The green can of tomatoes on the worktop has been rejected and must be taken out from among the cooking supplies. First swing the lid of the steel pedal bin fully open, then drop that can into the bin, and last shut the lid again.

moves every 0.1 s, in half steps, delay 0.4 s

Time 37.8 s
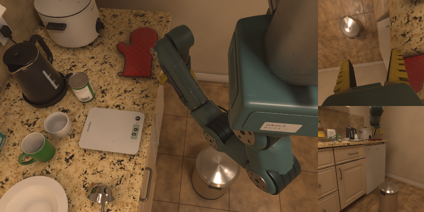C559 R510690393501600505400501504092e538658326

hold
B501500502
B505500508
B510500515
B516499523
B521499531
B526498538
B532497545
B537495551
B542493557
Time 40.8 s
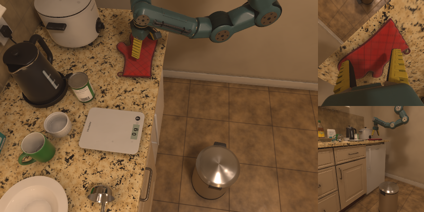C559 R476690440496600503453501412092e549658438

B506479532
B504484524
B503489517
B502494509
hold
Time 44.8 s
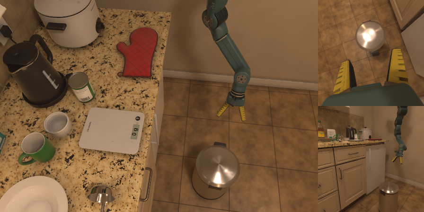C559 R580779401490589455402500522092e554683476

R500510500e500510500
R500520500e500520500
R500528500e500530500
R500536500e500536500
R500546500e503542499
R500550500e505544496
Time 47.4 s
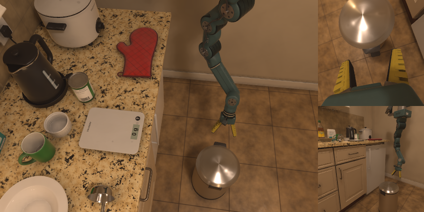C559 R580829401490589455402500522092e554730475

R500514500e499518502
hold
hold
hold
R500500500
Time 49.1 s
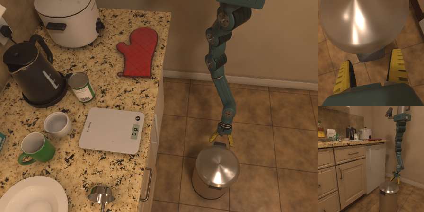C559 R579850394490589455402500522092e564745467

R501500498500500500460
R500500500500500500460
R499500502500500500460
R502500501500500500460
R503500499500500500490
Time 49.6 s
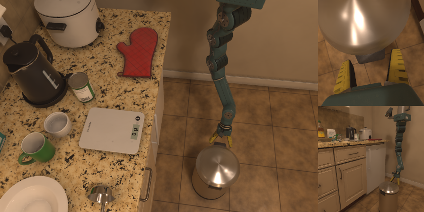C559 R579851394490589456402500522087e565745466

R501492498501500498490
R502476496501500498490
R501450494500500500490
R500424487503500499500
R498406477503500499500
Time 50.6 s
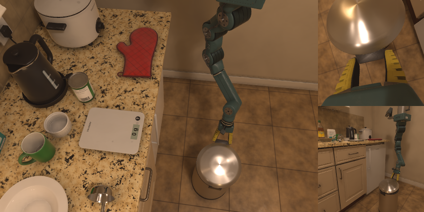C559 R578832392491591459402500522067e560741473

R485416414502500501500
R483426406503502499500
R481434401503502499500
R480444398504500500500
R479456395505500498500
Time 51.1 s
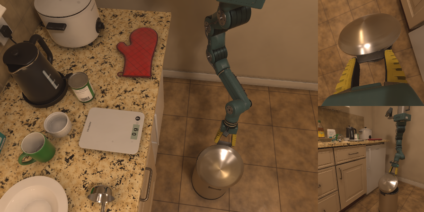C559 R574804376492593463402500521067e565738468

R480468393505500498500
R481480401
R484490413503500499500
R487498428504502500500
R491502439
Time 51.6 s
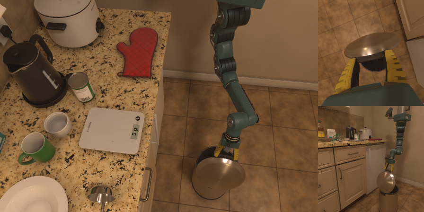C559 R569790352492594466402500521067e571736449

R493506452503500499500
R496508464
R500508478
R502506492
R504506502500500500526
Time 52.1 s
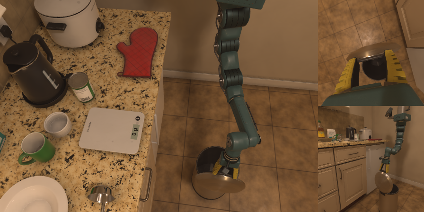C559 R563787329493595470402500521067e573727421

hold
R504504502
hold
hold
hold
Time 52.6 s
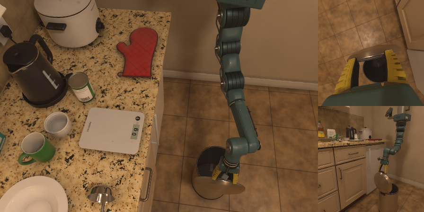C559 R563787326493595470402500521072e573725418

hold
hold
R502482505
R503462513
R501434521
R494412524
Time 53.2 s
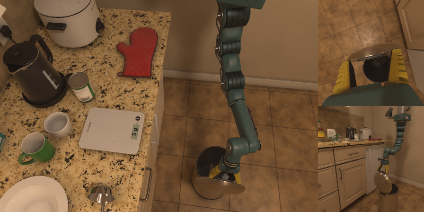C559 R563787326493595470402500521091e573725418

R484394523498502499500
R472384524498504499500
R459382524498506499500
R448384523500508500500
R439388523499510502500
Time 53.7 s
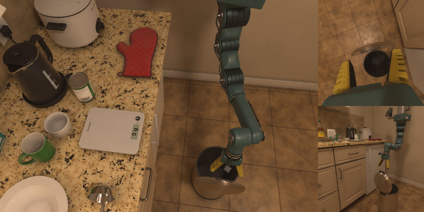C559 R563771331493595469402500521091e573725422

R435390523497510501500
R427396524497512501500
R422398525497514501500
R417402527495514502500
R411406529492516503500
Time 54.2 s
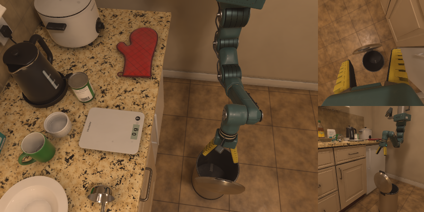C559 R548737338491594466404501529091e568718422

R408414532491518504500
R407418533488518505500
R404422534487518507500
R400426537487518507500
R399432540489520508500
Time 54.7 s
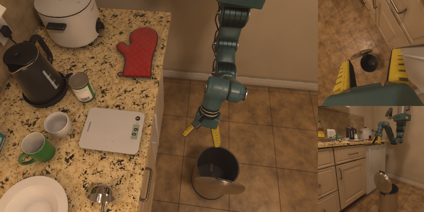C559 R528713345485592463409502540091e561710418

R397436544491522509500
R396440546494520508500
R393446547495520504500
R391450550497522505500
R392454553498522504500
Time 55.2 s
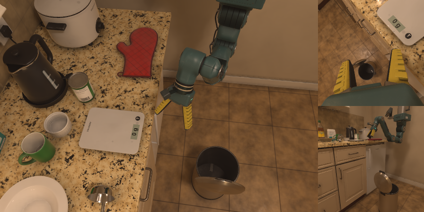C559 R501693356473586456417502556091e550701417

R391460555499520502500
R390466557502520501500
R390470558505520498500
R391476559506520496500
R390480563505520496500
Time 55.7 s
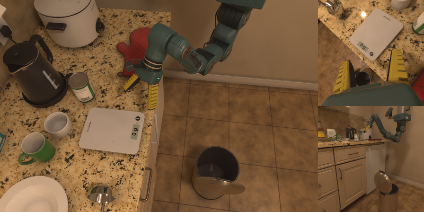C559 R468678372461584461430501572091e531687419

R391486564505520496500
R399492558504518497500
R412498550501516498500
R434502536500512500500
R457504523
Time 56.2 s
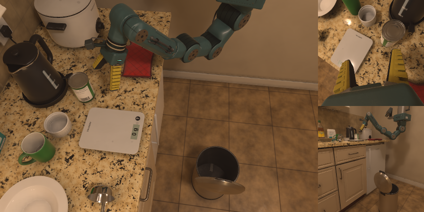C559 R441672387459587471443501582091e518675422

R479506510499504502500
R492504503
Re513476505
Re513474505
Re512478504
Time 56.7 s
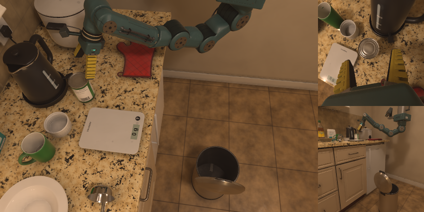C559 R423671399458588476452501588091e507663428

Re510480503
Re510480503
Re510480503
Re510480503
R500500500
R499500497
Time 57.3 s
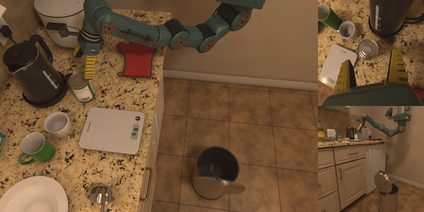C559 R423672399457587477453501588091e507663428

R494508490503500499500
R489516481503498499500
R482530478501498498500
R478540477501498498500
R478546482502498496500
R479546485
R481540488
R486530493
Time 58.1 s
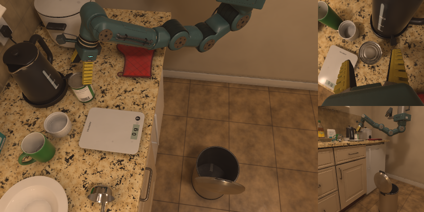C559 R420676395459588477452500588091e507661426

R493516496
hold
hold
R500500500502498501460
R500500500502498501460
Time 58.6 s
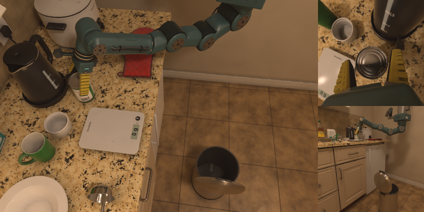C559 R415687391460589478451500587091e504662425

R500500500500500500460
R500500500500500500460
R500500500500500500460
R500498500500500500490
R500496500500500500490
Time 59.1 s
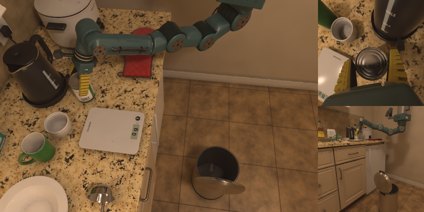C559 R415687391460589478451499587079e504663425

R500488500499500502490
R500474500
R498456499498500504500
R498450499
R500454500498500504500
R500464500
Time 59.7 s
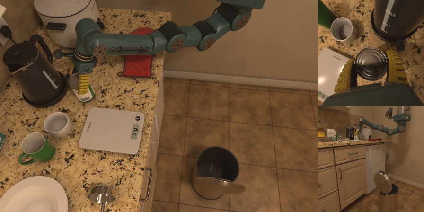C559 R415687391460589478451499587071e504663425

R500480500
hold
hold
R517492488498498499500
R535484475498494499500
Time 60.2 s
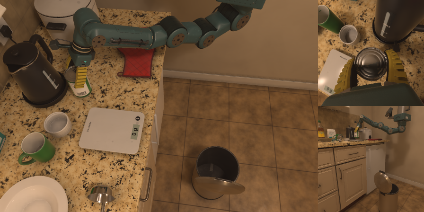C559 R415676391458588477451499587071e505656425

R557478462500490500500
R576474451500488500500
R593472440500484500500
R603472434500480500500
R610474433499480502500
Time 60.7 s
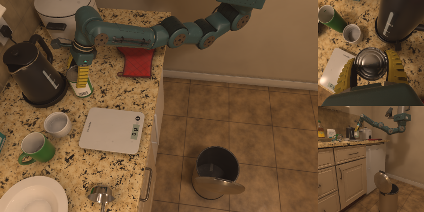C559 R418674389458587475449500586071e506657424

R613478432496480503500
R615486433496478503500e568516485
R616492435495476504500
R620500440495476504500e573518501
R621510443494476504500
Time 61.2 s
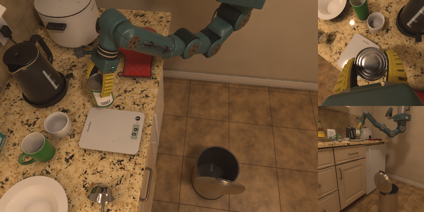C559 R446667371461586468435499576071e521666415

R620524449495476502500
R617536454497476501500
R616550462501478498500
R611564471502478496500
R604578481504480497500
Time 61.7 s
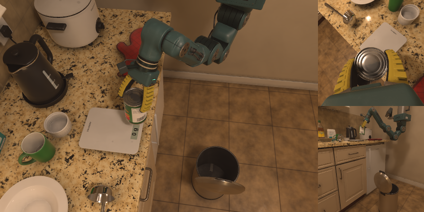C559 R475667355465583457422499562071e536671414

R598588489506482496500
R589598496510484494500
R581604503510486494500
R573610510512486495500
R568614517512488495500
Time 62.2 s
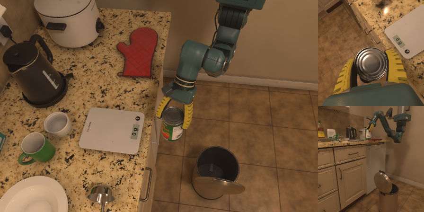C559 R508684346475583451410499544071e554691418

R562614518509490496500
R557614520508490497500
R554616521505490498500
R552616522503490499500
R550618525503492499500
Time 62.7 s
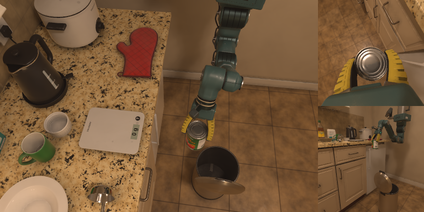C559 R527711347485588455406500533071e562704428

R547616526503492499500
R545616525503492499500
R545618525501490498500
R545620525501490498500
R544618524503490499500
